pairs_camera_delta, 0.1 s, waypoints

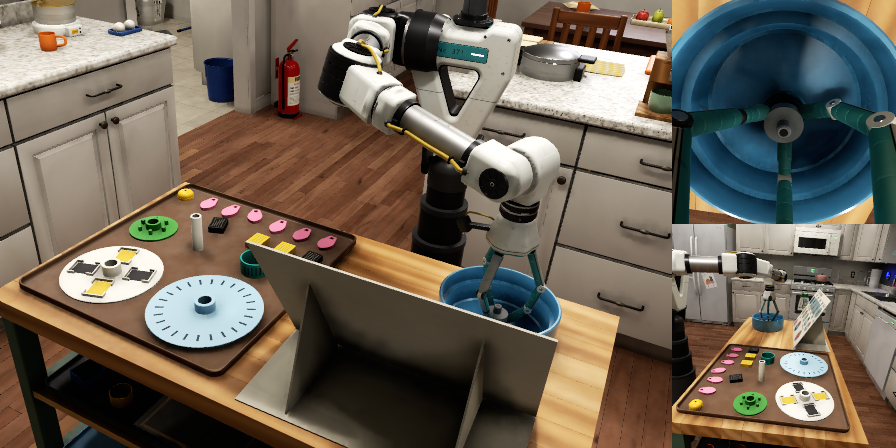R 285 161 1127, -4 87 50, 72 -32 61, 32, tips 0 -22 197, 19 11 197, -19 12 198. Base. Camera 728, 5 -86 -50

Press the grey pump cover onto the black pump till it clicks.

position x=-2 y=+8 z=+6 rotation rx=+0.0 ry=-0.3 rz=+0.4 grip=-1 thumb thumb_x=+0 thumb_y=+33 thumb_z=-12 index index_x=-42 index_y=-25 index_z=-21 middle middle_x=+42 middle_y=-25 middle_z=-21 | base forward=+0 left=+0 turn_left=+0.0
